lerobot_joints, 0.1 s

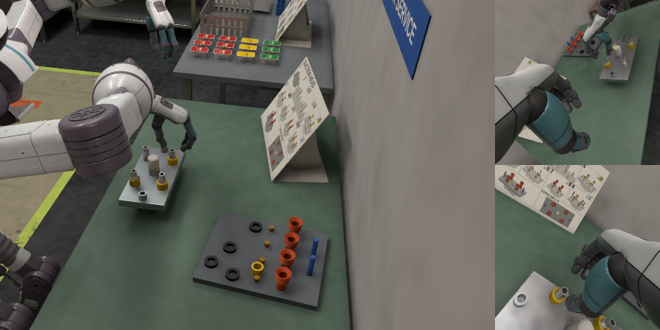R joints 138 5 -98 113 66 -87 106, 573 243 154, 1 0 -100, 100 9 1, 41, tips 22 27 153, 34 88 155, 9 89 154. L joints 105 109 -53 110 126 -78 -39, 451 580 303, 0 0 -100, -71 71 0, 50, tips 21 -23 153, 30 -93 155, 6 -94 154. Torso joints 376. Base. Camera 888 -952 981, -6 81 -59, 99 12 6
{"right_j1.pos": 137.9, "right_j2.pos": 4.8, "right_j3.pos": -97.7, "right_j4.pos": 113.3, "right_j5.pos": 66.0, "right_j6.pos": -87.1, "right_j7.pos": 106.0, "right_grip.pos": 34, "right_thumb_x.pos": 21.9, "right_thumb_y.pos": 27.2, "right_thumb_z.pos": 153.1, "right_index_x.pos": 33.8, "right_index_y.pos": 88.2, "right_index_z.pos": 154.8, "right_middle_x.pos": 9.1, "right_middle_y.pos": 88.6, "right_middle_z.pos": 154.3, "left_j1.pos": 104.5, "left_j2.pos": 109.3, "left_j3.pos": -53.3, "left_j4.pos": 110.0, "left_j5.pos": 126.2, "left_j6.pos": -78.5, "left_j7.pos": -39.4, "left_grip.pos": 42, "left_thumb_x.pos": 21.3, "left_thumb_y.pos": -23.0, "left_thumb_z.pos": 153.2, "left_index_x.pos": 29.7, "left_index_y.pos": -92.8, "left_index_z.pos": 154.6, "left_middle_x.pos": 6.0, "left_middle_y.pos": -93.6, "left_middle_z.pos": 154.3, "t1.pos": 375.6, "forward.pos": 0.0, "left.pos": 0.0, "turn_left.pos": 0.0}

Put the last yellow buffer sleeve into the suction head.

{"right_j1.pos": 138.1, "right_j2.pos": 10.5, "right_j3.pos": -98.7, "right_j4.pos": 114.2, "right_j5.pos": 65.1, "right_j6.pos": -83.9, "right_j7.pos": 101.1, "right_grip.pos": 34, "right_thumb_x.pos": 21.9, "right_thumb_y.pos": 27.6, "right_thumb_z.pos": 153.1, "right_index_x.pos": 33.8, "right_index_y.pos": 88.6, "right_index_z.pos": 154.8, "right_middle_x.pos": 9.1, "right_middle_y.pos": 88.5, "right_middle_z.pos": 154.4, "left_j1.pos": 104.5, "left_j2.pos": 109.2, "left_j3.pos": -53.1, "left_j4.pos": 110.0, "left_j5.pos": 126.2, "left_j6.pos": -78.5, "left_j7.pos": -39.3, "left_grip.pos": 41, "left_thumb_x.pos": 21.3, "left_thumb_y.pos": -23.1, "left_thumb_z.pos": 153.2, "left_index_x.pos": 29.7, "left_index_y.pos": -92.8, "left_index_z.pos": 154.7, "left_middle_x.pos": 6.0, "left_middle_y.pos": -93.6, "left_middle_z.pos": 154.3, "t1.pos": 375.4, "forward.pos": 0.2, "left.pos": 0.2, "turn_left.pos": 0.0}
